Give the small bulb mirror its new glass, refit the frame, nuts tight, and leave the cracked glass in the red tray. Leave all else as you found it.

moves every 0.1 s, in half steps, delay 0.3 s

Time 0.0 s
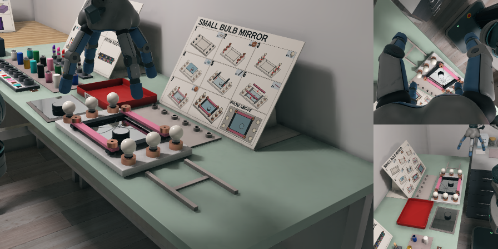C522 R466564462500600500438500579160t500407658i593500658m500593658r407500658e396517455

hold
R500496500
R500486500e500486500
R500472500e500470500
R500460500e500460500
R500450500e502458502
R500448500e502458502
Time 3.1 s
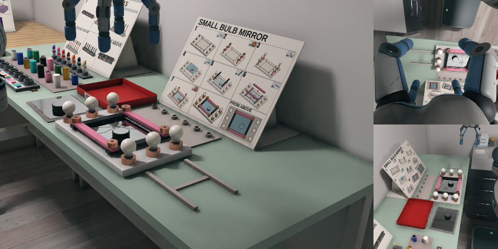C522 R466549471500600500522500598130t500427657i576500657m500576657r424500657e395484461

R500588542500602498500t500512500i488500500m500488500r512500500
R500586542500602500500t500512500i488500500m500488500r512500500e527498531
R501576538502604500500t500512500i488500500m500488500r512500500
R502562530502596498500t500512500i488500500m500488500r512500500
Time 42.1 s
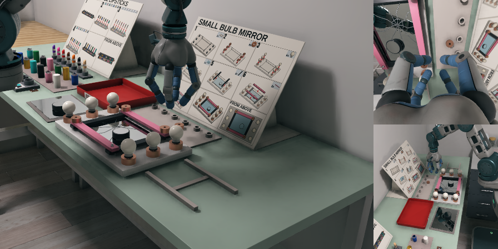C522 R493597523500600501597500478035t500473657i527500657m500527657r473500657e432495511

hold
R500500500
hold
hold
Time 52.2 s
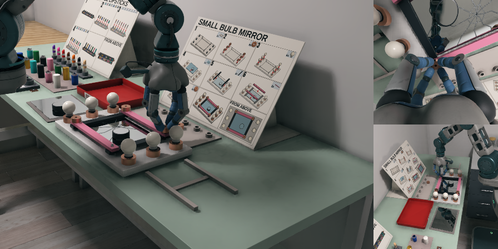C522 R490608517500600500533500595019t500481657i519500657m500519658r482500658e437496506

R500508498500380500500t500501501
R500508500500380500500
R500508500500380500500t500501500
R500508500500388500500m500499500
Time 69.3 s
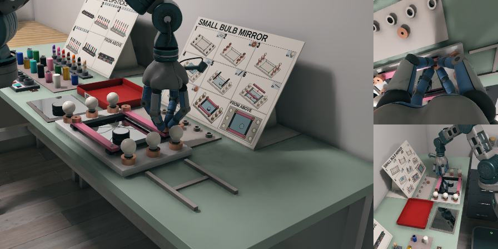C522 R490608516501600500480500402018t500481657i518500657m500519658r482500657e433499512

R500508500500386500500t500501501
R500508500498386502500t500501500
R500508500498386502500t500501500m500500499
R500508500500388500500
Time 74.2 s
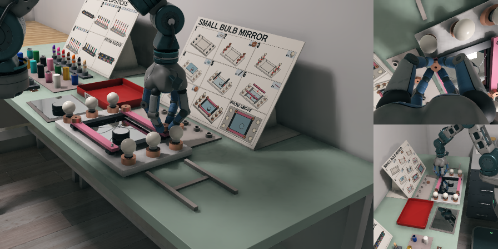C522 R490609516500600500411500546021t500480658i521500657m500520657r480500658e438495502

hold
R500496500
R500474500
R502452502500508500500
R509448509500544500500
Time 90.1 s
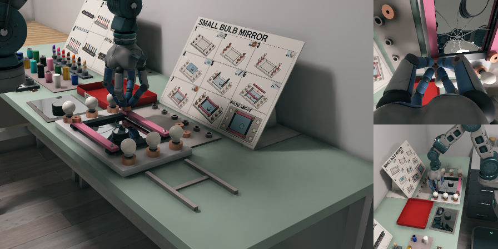C522 R462607552500600500400500504017t500481657i517500657m500517657r481500657e422491519

hold
R500502500
R498502500500514500500
R500502500500556500500
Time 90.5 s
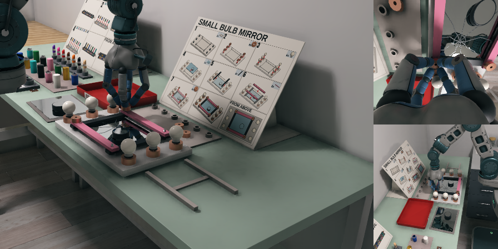C522 R462607552500600500400500504017t500481657i517500657m500517657r481500657e422491519

R500500500500594500500
R500500500500610500500
R500500500500612500500
R500500500500614500500
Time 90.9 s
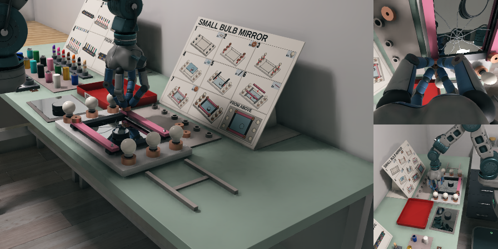C522 R462607552500600500409500540017t500481657i517500657m500517657r481500657e421491520

R500500500500614500500
R500500500500612500500
R500500500500612500500
R500500500500612500500
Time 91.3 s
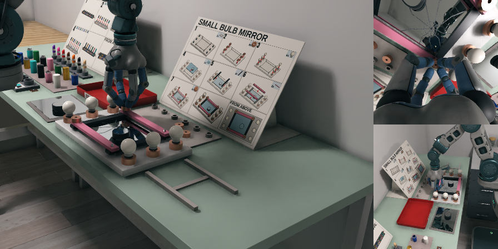C522 R462607552500600500470500595017t500481657i517500657m500517657r481500657e419491523

R500500500500614502500
R500500498500614502500
R500500498500612500500
R500500500500612500500
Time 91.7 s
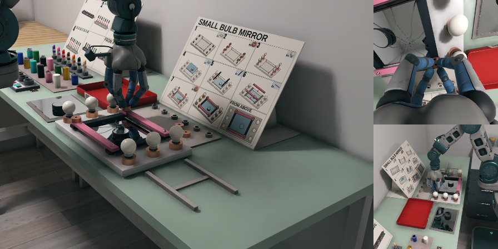C522 R462607552500600500551500586017t500481657i517500657m500517657r481500657e417491525

R500500502500612500500
R500500500500612500500
R500500498500614500500
R500500500500614500500
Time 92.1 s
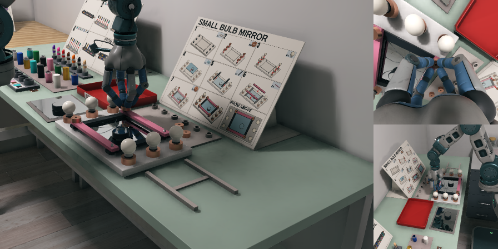C522 R462607552500600500598500520017t500481657i517500657m500517657r481500657e416492527

R500500500500612500500
R500500500500612500500
R500498500500612500500
R500500500500612500500
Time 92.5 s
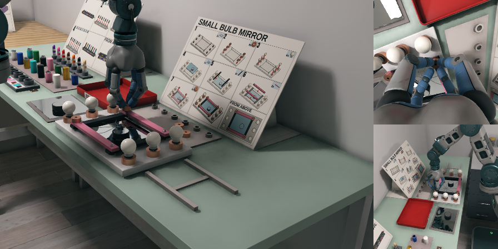C522 R462607552500600500580500440017t500481657i517500657m500517657r481500657e414493528

R500500500500612500500
R500500500500614500500
R500500500500614500500
R500500500500612500500e487508508
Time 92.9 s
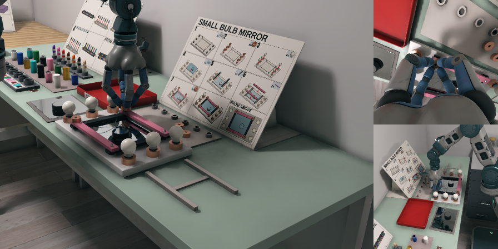C522 R462607552500600500509500400017t500481657i517500657m500517657r481500657e413494529

R500502500500598500500
R498510500498558500500
R500516500498504500500
R500512500500444500500
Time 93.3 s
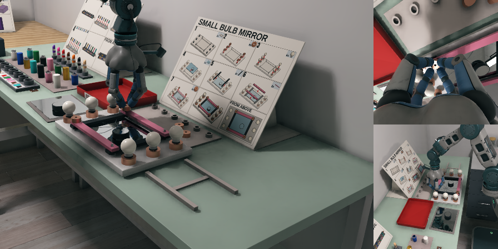C522 R462607552500600501434500425017t500481657i517500657m500517657r481500657e411495531

R500508500500400500500i501500500m500499500
R500510500500382500500
R500508500500380500500
R500508500500380500500
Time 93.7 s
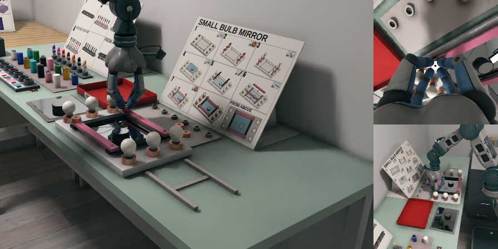C522 R462608552500600500459500409016t500481657i517500656m500517657r481500657e412495531

R500508500500380502500
R500508500500380502500
R500508500500380500500
R500508500500378500500
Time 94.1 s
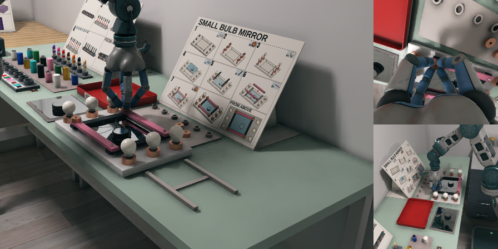C522 R462608552500600500544500410016t500481657i517500656m500517657r481500657e413494530

R498508498500378502500
R500508498500380502500
R500508498500380500500
R500508498498380500500
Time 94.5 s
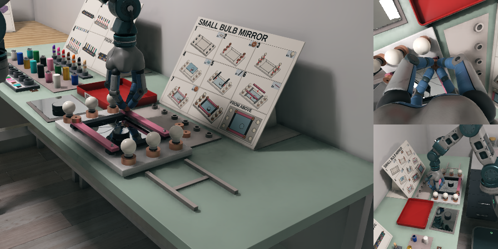C522 R462608552500600500597500477017t500481657i518500656m500517657r481500657e415493528

R500508498498380500500
R500508498498380502500
R500508498500380502500
R500508498500380500500
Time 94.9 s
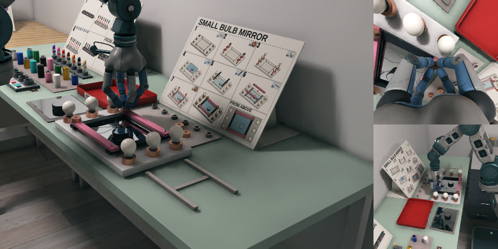C522 R462608552501600500580499560017t500481657i518500656m500517657r481500657e417492526

R500508498500380500500
R500508498498380500500e510502497
R502508498498380500500e508502497
R500508498500380500500
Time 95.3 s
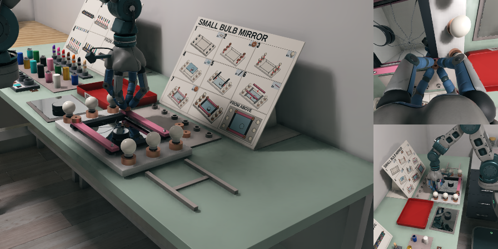C522 R462608552500600500505500600017t500481657i518500656m500517657r481500657e419492524

R501508496500380500500
R502508498500380500500
R502508498500382500500
R502508498500382500500
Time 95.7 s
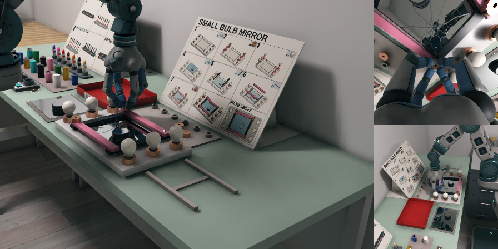C522 R461608552500600500427500568017t500481657i518500656m500517657r481500657e420491522

R502508498500394500500
R502508498500438500500
R502508500500478500500
hold
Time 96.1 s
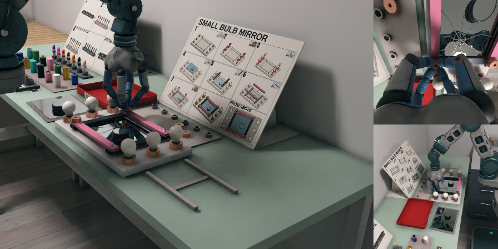C522 R461608552500600500400500492017t500481657i518500656m500517657r481500657e423491519

hold
R502498498
R502490498500506500500
R502492500500548500500
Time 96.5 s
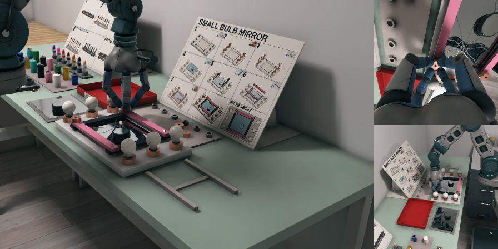C522 R461608552500600500402500483017t500481657i518500656m500517657r481500657e423491519

R500496500500592498500
R498498502498612500500
R500500500500472500500
hold
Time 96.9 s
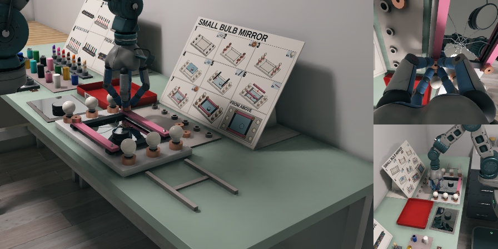C522 R462607551500600500402500517016t500481657i518500656m500516657r481500657e421491519

hold
hold
hold
hold
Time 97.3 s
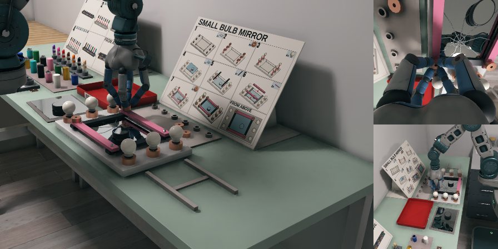C522 R462607551500600500400500505016t500481657i518500656m500516657r481500657e422491519

R500498500500508500500
R498498502500546500500
R500500500500588500500
R500500500500608500500
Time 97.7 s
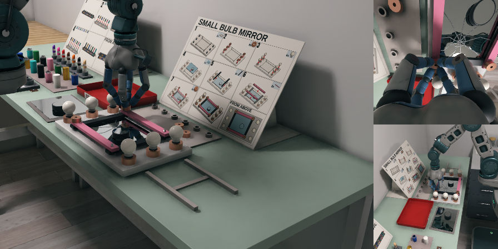C522 R462606551500600500400500507016t500481657i518500656m500516657r481500657e422491519

R500500500500612500500
R500500500500614502500
R500500500500614502500
R500500500500612500500
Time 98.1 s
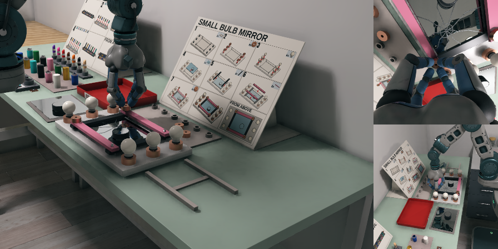C522 R462606552500600500430500572016t500481657i518500656m500516657r481500657e420491521

R500500500500612500500
R500500500500612500500
R500500500500612500500
R500500500500612500500
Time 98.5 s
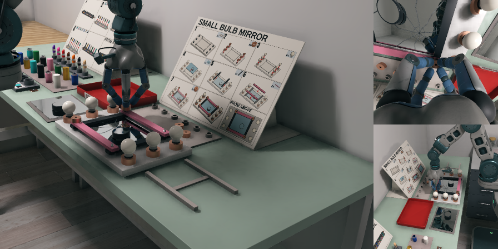C522 R462606552500600501507499600016t500481657i518500656m500516657r481500657e418491523

R500500500500612500500
R500500500500614500500
R500500500500614500500
R500500500500612500500
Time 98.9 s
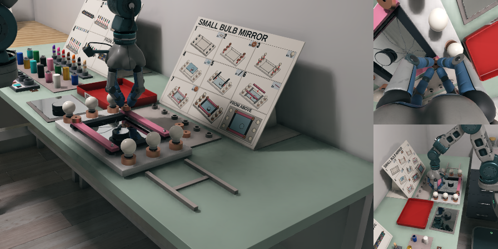C522 R462606552501600500579499561016t500481657i518500656m500516657r481500657e416491525

R500500500500612500500
R500500500500612500500
R500500500500612500500
R500500500500612500500
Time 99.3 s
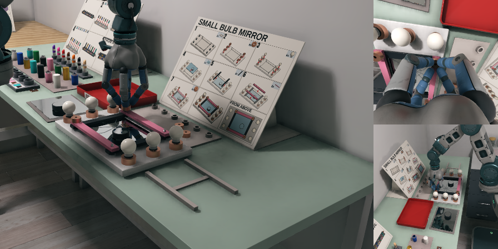C522 R462606552501600500598499482016t500481657i518500656m500516657r481500657e414492527

R500500500500612500500
R500500500500612500500
R498500500500612500500
R500500500500612500500
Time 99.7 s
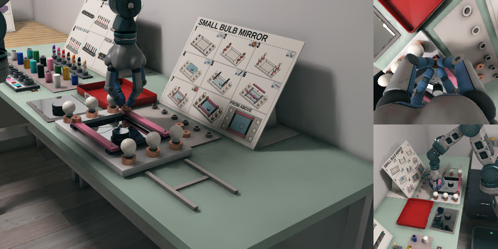C522 R462606552500600499552499415016t500481657i518500656m500516657r481500657e413493529

R500500500500614498500
R500500500500614498500
R500500500500604500500
R500510500500566500500
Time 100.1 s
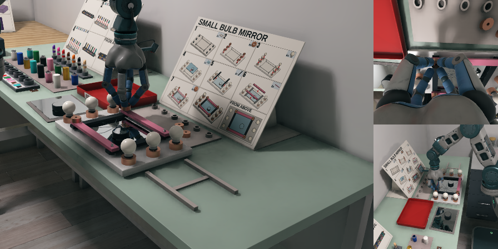C522 R462606552500600500471499404016t500481657i518500656m500516657r481500657e412494530

R500518498500516500500
R500512500500454500500e503506504
R500508500500406500500
R500508500500384500500
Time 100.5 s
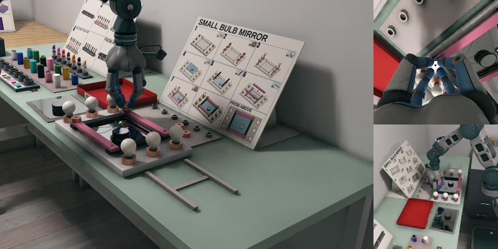C522 R462608552500600500430500429015t500481657i518500656m500516656r481500657e412495530

R500508500500380500500
R500508500500380500500
R500508500500380500500
R500508500500380502500
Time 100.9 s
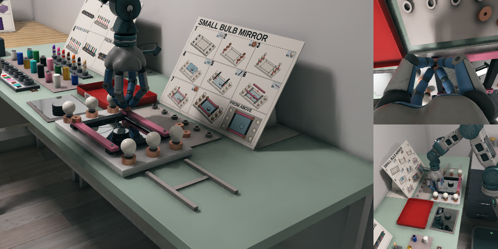C522 R462608552500600500498500400015t500481657i518500656m500515656r481500657e412495530

R500508500500380502500
R498508500500380500500
R498508500500380500500
R500508498500380502500
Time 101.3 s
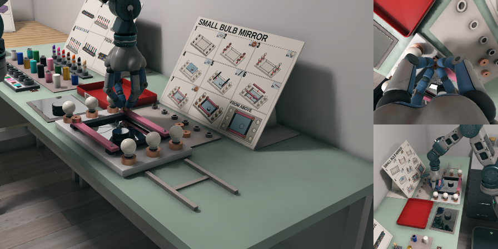C522 R462608552500600500575500434015t500481657i518500656m500515656r481500657e414493529

R500508498498380502500
R500508498500380500500
R498508498500380500500
R500508498498380500500
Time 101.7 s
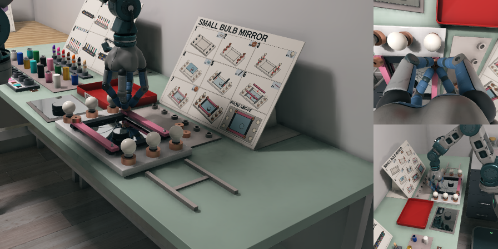C522 R462608552501600500599499515015t500481657i518500656m500515656r481500657e416492527

R500508498498380500500
R500508498498380502500
R500508498498380502500
R500508498500380500500e509502495
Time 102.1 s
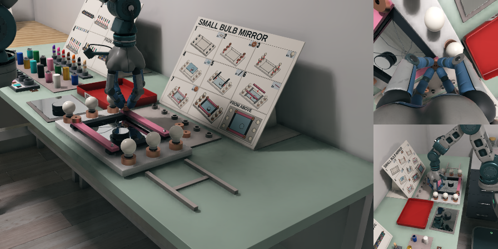C522 R462608552501600500551499586015t500481657i518500656m500516656r481500657e418492525

R500506498500380500500
R500508498498380500500
R502508498498380500500
R502506498500380500500
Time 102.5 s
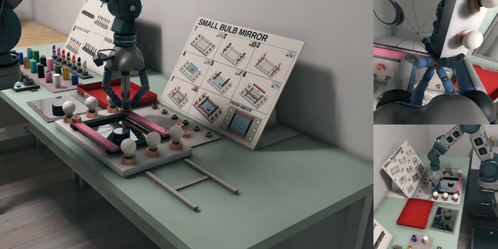C522 R461608552500600501467499594016t500481657i518500656m500516656r481500657e419491523

R502508498500380500500
R502508498500380500500
R502506498500388500500
R502508498500428500500
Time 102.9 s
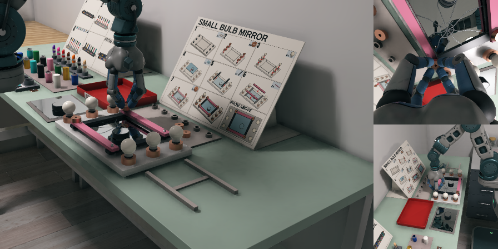C522 R461608552500600500406500535016t500481657i518500656m500516656r481500657e422491520

R502508500500472500500
hold
hold
R502498500
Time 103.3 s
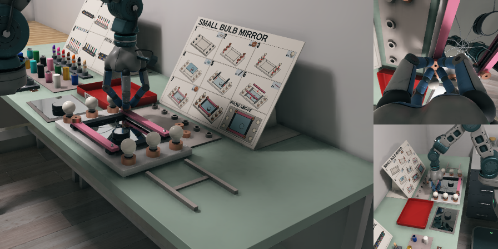C522 R461608552499600500402499483016t500481657i518500656m500516657r481500657e423492519

R502490500500506498500
R500490498500546498500
R498494498500592500500
R500500500500496500500
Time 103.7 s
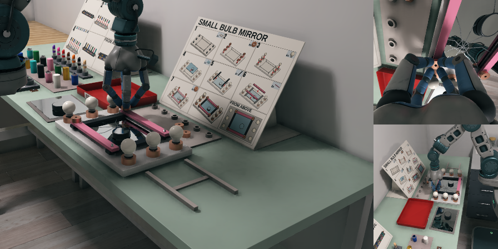C522 R462607552500600500401500485016t500481657i518500656m500517657r481500657e422491518

hold
Rm500501500
hold
hold
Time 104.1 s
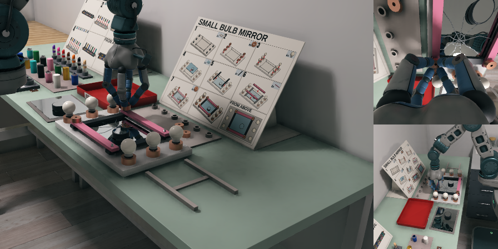C522 R462606552500600500400500495016t500481657i518500656m500516657r481500657e422491518

hold
R500498500500508500500
R500498500500548500500
R500500500500590500500
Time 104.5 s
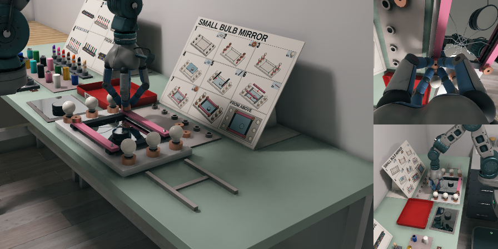C522 R462606552500600500400500495017t500481657i518500656m500517657r481500657e422491518

R500502500500610500500
R500500500500614500500
R500500500500616500500
R500500500500616500500
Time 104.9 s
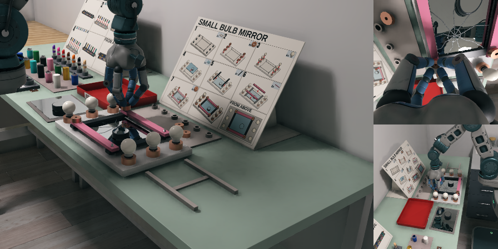C522 R462606552500600500412500548017t500481657i518500656m500517657r481500657e421491520

R500500500500614500500
R500500500500614500500
R500500500500614502500
R500500500500614502500
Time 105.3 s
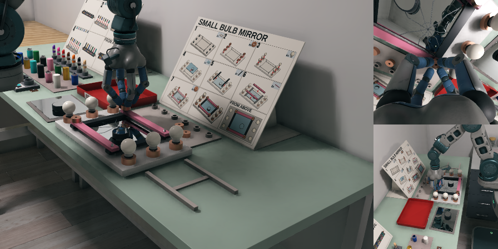C522 R462606552500600500479500598017t500481657i518500656m500517657r481500657e419491522

R500500500500614500500
R500500500498614500500
R500500500500614500500
R500500500500616500500
